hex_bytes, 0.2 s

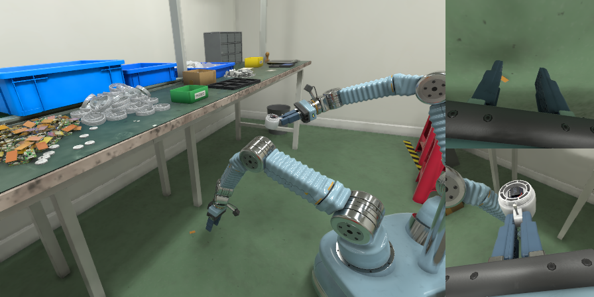R 233 314 970, -94 32 -13, -20 -21 96, 11. L -92 810 929, -31 95 3, -52 -15 -84, 48. Camera 931, -2 40 91, 100 5 0

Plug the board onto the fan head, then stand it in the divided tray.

800800800800800800FFF6837769908547CA6817D6
